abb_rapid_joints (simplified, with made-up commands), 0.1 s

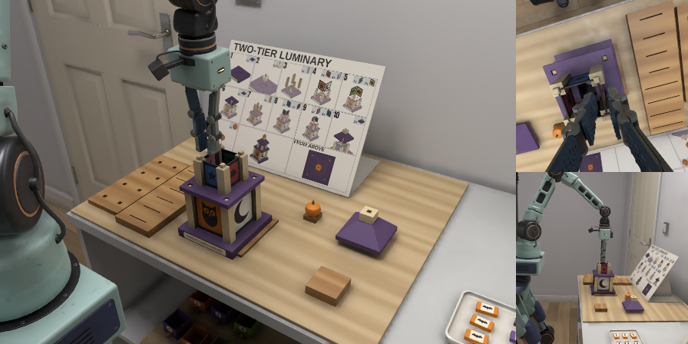R joints -39 22 -38 114 18 50 -9, 458 51 1010, 1 0 -100, 1 100 0, 17. Torso joints 389. Base. Camera -156 -507 1447, 69 50 -53, 57 -82 -3
MoveAbsJ [-39.0,21.6,-38.3,113.7,17.7,49.7,-8.5], v10, fine, tool0;
g_MoveTo 17.0;
Set_torso [388.5];
Set_base [0.0,0.0,0.0];

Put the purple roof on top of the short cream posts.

MoveAbsJ [-36.8,20.5,-39.3,110.0,16.2,54.7,-9.8], v200, fine, tool0;
g_MoveTo 21.0;
Set_base [-0.1,0.0,0.0];
